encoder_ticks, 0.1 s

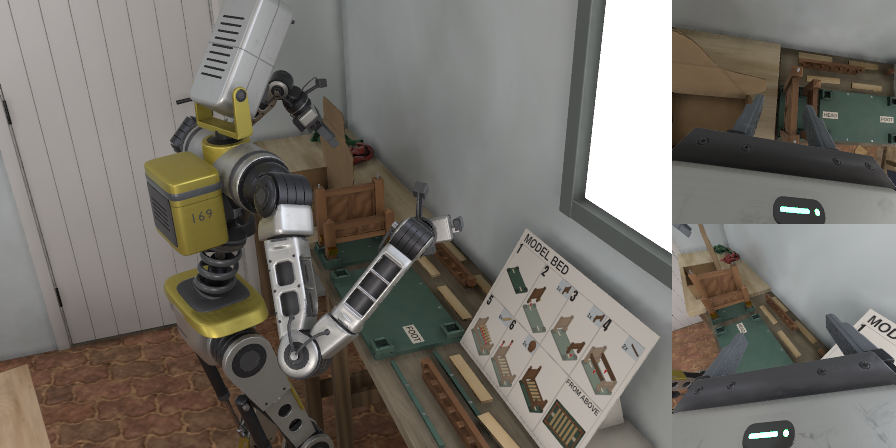R joints -19 31 55 134 -80 81 -49, 330 -322 285, 71 61 -35, 69 -68 24, 110. L joints 44 55 -18 127 -112 95 24, 447 239 301, 56 -25 -79, -40 -92 0, 55. Torso joints 447. Base. Camera -493 -1311 933, 46 77 -44, 84 -54 -6
1828,2396,2672,3575,1137,2974,1489,110,2543,2674,1844,3496,776,3131,2319,55,447,0,0,2048

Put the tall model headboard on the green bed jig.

1820,2487,2617,3561,1015,2959,1637,110,2547,2613,1752,3511,670,3146,2402,51,447,0,0,2048
